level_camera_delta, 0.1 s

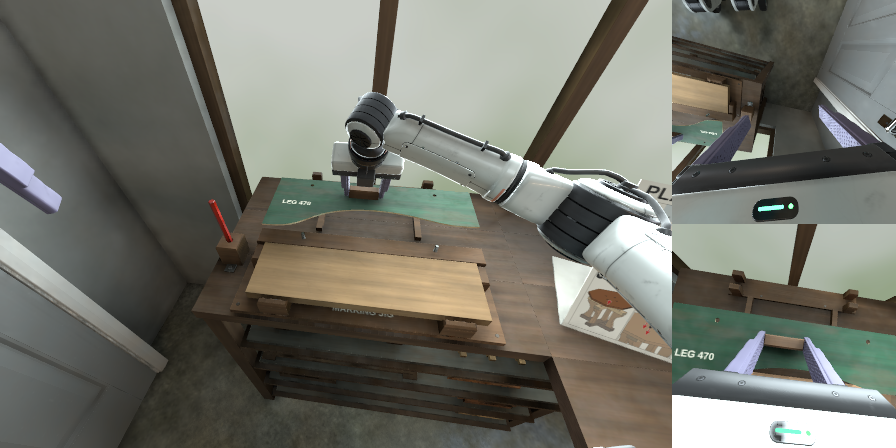R 66 413 510, 6 88 47, 99 0 -12, 69. L -401 211 224, -2 98 20, -97 3 -26, 128. Base. Head -9 46. Camera 548, 0 72 70, 100 0 0

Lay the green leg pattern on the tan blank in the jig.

R493501447499500500490 L500500500500500500500 E501500
